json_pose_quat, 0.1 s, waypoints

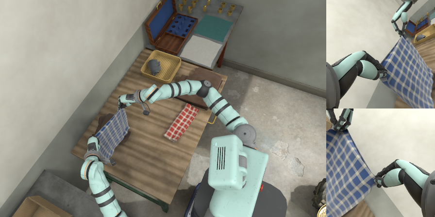R 694 -110 1152, 43 15 -89, 84 30 46, 0, tips 17 37 104, 19 46 107, 4 29 99. L 696 102 1152, 32 -33 -89, -61 64 -46, 0, tips 11 -34 105, 18 -38 104, 4 -40 106. Base. Camera 196 309 2148, 26 -43 -86, -89 -45 -5
{"right": {"position": [0.694, -0.110, 1.152], "rotation": [0.136, 0.558, 0.796, 0.192], "gripper": 0.000, "thumb": [0.017, 0.037, 0.104], "index": [0.019, 0.046, 0.107], "middle": [0.004, 0.029, 0.099]}, "left": {"position": [0.696, 0.102, 1.152], "rotation": [0.090, -0.361, 0.902, -0.218], "gripper": 0.000, "thumb": [0.011, -0.034, 0.105], "index": [0.018, -0.038, 0.104], "middle": [0.004, -0.040, 0.106]}, "base": [0.000, 0.000, 0.000]}

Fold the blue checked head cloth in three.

{"right": {"position": [0.663, -0.111, 1.111], "rotation": [0.137, 0.557, 0.797, 0.188], "thumb": [0.017, 0.067, 0.085], "index": [0.015, 0.018, 0.092], "middle": [0.004, 0.028, 0.099]}, "left": {"position": [0.664, 0.103, 1.113], "rotation": [0.079, -0.349, 0.912, -0.202], "thumb": [0.017, -0.068, 0.085], "index": [0.014, -0.018, 0.091], "middle": [0.005, -0.027, 0.098]}, "base": [0.000, 0.001, 0.001]}
